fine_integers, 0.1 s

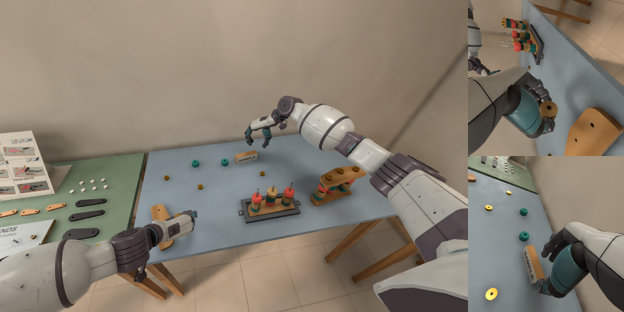R 799 -332 920, 0 0 -100, 64 76 0, 50, tips 21 23 153, 34 93 154, 9 93 155. L 526 91 855, 72 9 -68, -5 100 8, 32, tips 21 -32 153, 34 -86 155, 9 -83 154. Camera 137 -21 1528, 69 -19 -70, -27 -96 0
79863,-33167,91958,-10774,-29499,-67,4967,2076,2277,15278,3399,9271,15450,896,9296,15457,52555,9101,85526,-154,23253,1199,3208,2116,-3208,15282,3376,-8582,15475,920,-8332,15376

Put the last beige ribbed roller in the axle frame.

79900,-33237,91818,-10772,-29486,-75,4991,2085,2251,15280,3397,9278,15447,893,9302,15452,52614,4934,89720,-31,24916,1190,1663,2316,-5057,14834,3275,-7482,15225,820,-7631,15176
